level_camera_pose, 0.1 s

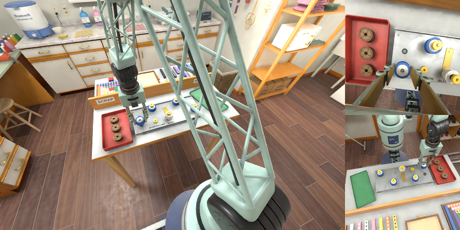R -204 647 514, 0 100 0, 94 0 33, 56. Camera 707, 0 76 65, 100 0 0
R449662378500600500594500533056

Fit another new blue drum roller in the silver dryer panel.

R449665378500600500594500533070
